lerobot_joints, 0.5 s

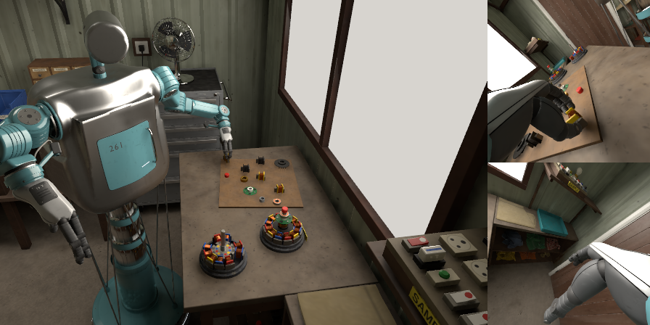R joints 59 65 -20 115 69 -99 31, 451 -374 437, 0 0 -100, 100 0 0, 96, tips 15 -12 123, 21 106 124, 4 106 125. L joints -42 33 54 59 113 -87 -116, 70 570 51, 24 -17 -96, -80 52 -30, 29, tips 15 -25 124, 24 -69 125, 7 -69 125. Torso joints 407. Base. Camera 1038 -567 960, -51 67 -54, 79 62 2
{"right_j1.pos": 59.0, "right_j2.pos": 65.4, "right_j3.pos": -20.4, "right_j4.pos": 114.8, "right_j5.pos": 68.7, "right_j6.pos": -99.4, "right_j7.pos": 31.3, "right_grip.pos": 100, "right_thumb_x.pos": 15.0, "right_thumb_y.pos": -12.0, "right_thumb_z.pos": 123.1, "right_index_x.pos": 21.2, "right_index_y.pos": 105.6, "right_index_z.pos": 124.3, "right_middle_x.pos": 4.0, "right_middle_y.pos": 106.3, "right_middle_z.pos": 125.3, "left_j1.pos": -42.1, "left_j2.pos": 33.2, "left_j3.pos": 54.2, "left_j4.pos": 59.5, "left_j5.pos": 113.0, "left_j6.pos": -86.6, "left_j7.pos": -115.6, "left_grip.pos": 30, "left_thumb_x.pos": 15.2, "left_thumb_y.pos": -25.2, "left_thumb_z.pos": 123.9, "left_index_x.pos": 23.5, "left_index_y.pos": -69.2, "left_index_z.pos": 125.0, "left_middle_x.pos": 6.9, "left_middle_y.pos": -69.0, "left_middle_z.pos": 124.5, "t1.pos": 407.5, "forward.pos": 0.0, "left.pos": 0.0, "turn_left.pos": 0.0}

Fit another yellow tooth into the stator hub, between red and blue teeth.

{"right_j1.pos": 58.8, "right_j2.pos": 65.5, "right_j3.pos": -20.3, "right_j4.pos": 114.8, "right_j5.pos": 68.6, "right_j6.pos": -99.2, "right_j7.pos": 31.3, "right_grip.pos": 100, "right_thumb_x.pos": 15.0, "right_thumb_y.pos": -12.0, "right_thumb_z.pos": 123.1, "right_index_x.pos": 21.2, "right_index_y.pos": 105.6, "right_index_z.pos": 124.3, "right_middle_x.pos": 4.0, "right_middle_y.pos": 106.3, "right_middle_z.pos": 125.3, "left_j1.pos": -51.8, "left_j2.pos": 21.0, "left_j3.pos": 50.0, "left_j4.pos": 105.2, "left_j5.pos": 96.0, "left_j6.pos": -63.6, "left_j7.pos": -80.3, "left_grip.pos": 15, "left_thumb_x.pos": 16.5, "left_thumb_y.pos": -39.1, "left_thumb_z.pos": 120.3, "left_index_x.pos": 22.7, "left_index_y.pos": -61.6, "left_index_z.pos": 123.1, "left_middle_x.pos": 5.8, "left_middle_y.pos": -62.2, "left_middle_z.pos": 123.5, "t1.pos": 408.3, "forward.pos": -0.1, "left.pos": 0.1, "turn_left.pos": 0.0}
